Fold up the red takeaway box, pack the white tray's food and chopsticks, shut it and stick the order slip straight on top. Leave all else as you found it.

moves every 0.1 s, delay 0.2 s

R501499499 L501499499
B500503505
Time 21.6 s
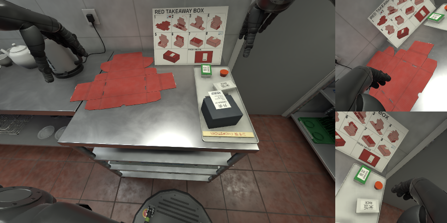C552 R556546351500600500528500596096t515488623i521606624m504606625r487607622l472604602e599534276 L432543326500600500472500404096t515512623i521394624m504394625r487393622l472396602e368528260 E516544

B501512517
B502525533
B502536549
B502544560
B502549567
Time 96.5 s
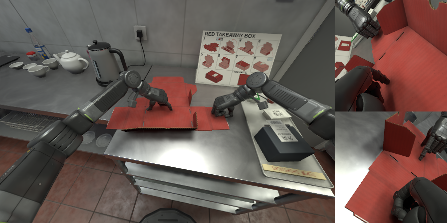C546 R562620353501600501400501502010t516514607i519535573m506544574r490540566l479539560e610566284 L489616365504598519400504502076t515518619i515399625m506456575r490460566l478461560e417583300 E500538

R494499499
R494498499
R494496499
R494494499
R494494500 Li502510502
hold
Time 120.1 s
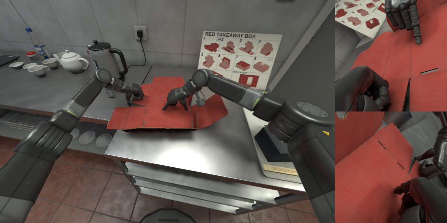C546 R509616365501598518400501502073t515487623i515607623m506544574r490540566l479539560e583565301 L460619382515599507410516460008t516484607i519464572m506456575r490460566l479461559e412581297 E500538

Rt506514504 L526470501498500505500
L530473500e511483510
Ri502503499 L534481500
Ri502503498 L537490501
Rt506514503 L539502501
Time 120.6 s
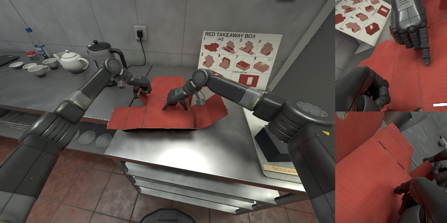C546 R508616365501598518400501502073t515488623i515607623m506544574r490540566l479539560e583565301 L471608382509599505409511459008t516484607i519464572m506456575r490460566l479461559e417575301 E500538

L537511501
L531521501
L525524500
Rt506514504 L515518500
hold
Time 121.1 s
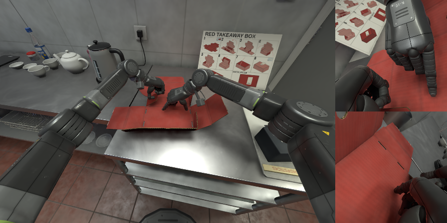C546 R508616365501598518400501502073t515488623i515608623m506544574r490540566l479539560e583565301 L488612382509599505409510460008t516484607i519464572m506456575r490460566l479461559e427575304 E500538

hold
hold
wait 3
Rt506513503 L499501500
hold
Rt506512503
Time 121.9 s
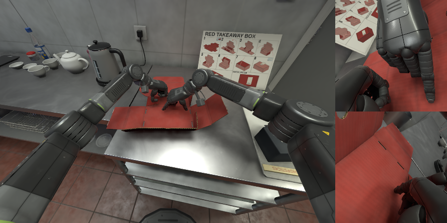C546 R508616365501598518400501502073t515488623i515608623m506544574r490540566l479539560e583565301 L491615382509599505409511460008t516484607i519464572m506456575r490460566l479461559e430577304 E500538

hold
Ri501502499 L500500501
hold
L496494501t502489499i501484527
L488484500t502492499i499468534
Rt506513503 L479478500t500500501i497464528
L472480500t497512510i494466519
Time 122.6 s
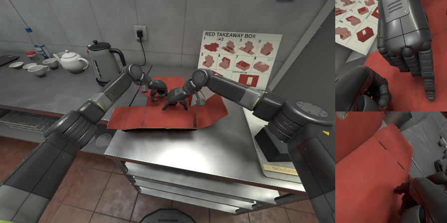C546 R508616365501598518400501502073t515487623i515608623m506544574r490540566l479539560e583565301 L490615382509599505409511460007t516481607i521463579m506456575r490460566l479461559e429577304 E500538

L471481501t497517515i496474520
L473477501t499520515i498478516
L478472494500500499500t501520508i499485507
Rt505512503 L483471482500501497500t501518502i500486500e469496491
Rt505511503 L487474466501502495500t500511499i500490498e458506482
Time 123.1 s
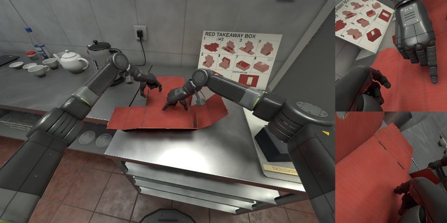C546 R508616365501598518400501502074t515487623i515607623m506544574r490540566l479539560e583565301 L477603382510599505409511459051t515498623i515406625m506456575r490460566l479461559e422573303 E500538

L491480450503503492500e451516473
L493484439503504490500e449521465
L494486435503504490500
L494486436503504490500
Ri502503498 L494486437503504490500
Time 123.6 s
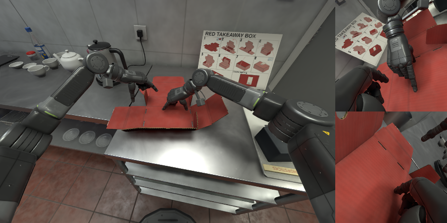C546 R508616365501598518400501502074t515487622i515607623m506544574r490540566l479539560e583565301 L472592364519598509409521463071t515512623i515395624m506456575r490460566l479461559e401577293 E500538

Rt506511503 L494486436503504489500
Ri502504498 L495486437502504489500
L496494444502504491500e469500455
L497508456501503493500
L498523473501502495500
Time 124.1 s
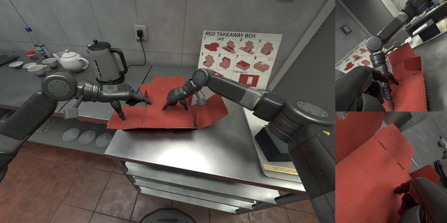C546 R509616365501598518400501502074t515487622i515607623m506544574r490540566l479539560e583565302 L469584329538591514413540471071t515512623i515394623m506456575r490460566l479461559e381582272 E500538

Rt506510503 L500533488
L501537498
L501538502
L501530502
Rt506510502 L501516501
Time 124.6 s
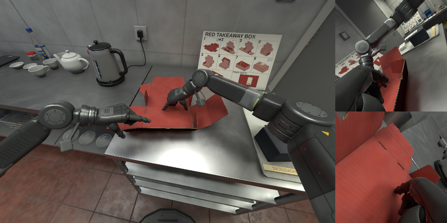C546 R509616365501598518400501502074t514487622i515607623m506544574r490540566l479539560e583565302 L469596320543589514415546474071t515512623i515394623m506456575r490460566l479461559e374585258 E500538

Ri503504498
hold
hold
Rt505509502
hold
Rt504508502 L501500502
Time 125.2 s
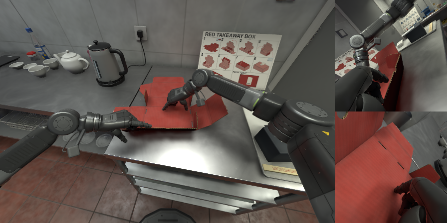C546 R509616365501598518400501502073t515488623i515608623m506544574r490540566l479539560e583565302 L469603320543589514415546474071t515512623i515394623m506456575r490460566l479461559e374588256 E500538

hold
L501500502
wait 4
Rt504508502i502503499
hold
hold
Ri502502499
hold
Rt505507502i502501499 L499500509499496500500
L497500520499489500500
L495500529500484500500
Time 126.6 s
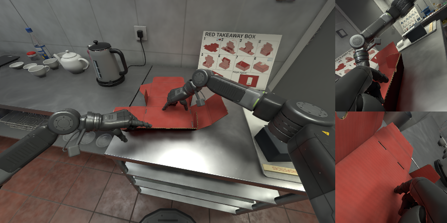C546 R509616365501598518400501502074t514487622i515608623m506544574r490540566l479539560e583565302 L469603320543589514415546474071t515512623i515394623m506456575r490460566l479461559e375588256 E500538

L495500532500483500500
L496498533
Rt504508502 L497497534500501500500
L501496533500511500500
L509495532501517500500t499500500
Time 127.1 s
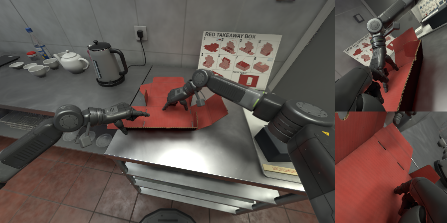C546 R509616365501598518400500502074t514486622i515607623m506544574r490540566l479539560e583565302 L467603333540589522422546456072t516512623i515394623m506456575r490460566l479461559e376589259 E500538

Rt505507501 L517495528501520500500
Ri503503498 L524495523500520501500
L528496516500519501500
Rt506506501 L531497509500518500500t498499500
Rt504505501 L533499502500517500500e529496527
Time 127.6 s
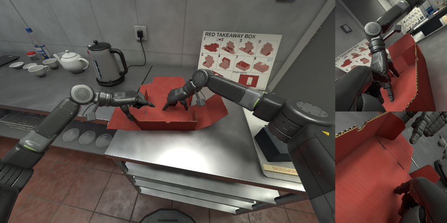C546 R509616365501598518400501502074t514487622i515607623m506544574r490540566l479539560e583565302 L470601346544589513414546476073t516513623i515394623m506456575r490460566l479461559e391592277 E500538

L533500496500516500500
Rt504505501 L530500489501516500500t498497501
Ri502503498 L527500483500516500500t497497501
L523500479500515500500t499497501
L519502476500514500500t501497501
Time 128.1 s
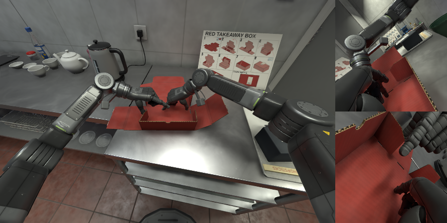C546 R508616365501598518400501502075t515486622i516608623m506544574r490540566l479539560e583564301 L487600346546589498411546505073t514514622i515394623m506456575r490460566l479461559e405590290 E500538

L514503474500513500500t502498501
L511504473500512500500t502498501
L506503480500508500500t502499500
Ri501503498 Lt502499500
L501500498499501500500t502500500
